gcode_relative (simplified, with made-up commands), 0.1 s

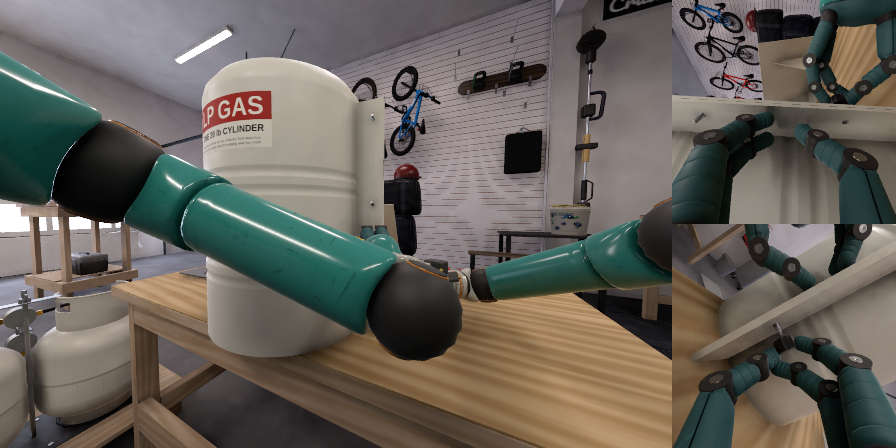R 624 -171 704, 6 100 4, 42 -6 90, 1, tips 0 -12 145, 12 18 148, -12 -7 140. L 570 -132 779, 99 -15 1, 1 0 -100, 20, tips 0 19 145, 12 -18 147, -12 -18 147. Base. Head -8 3. Camera 174 -13 852, 99 -14 -5, -14 -99 0

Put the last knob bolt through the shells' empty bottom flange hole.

T1 G91 G1 X-1.8 Y1.2 Z0.0 A0.0 B0.0 C0.0 S0.0
T2 G91 G1 X0.0 Y0.0 Z0.0 A0.0 B0.0 C0.0 S20.2
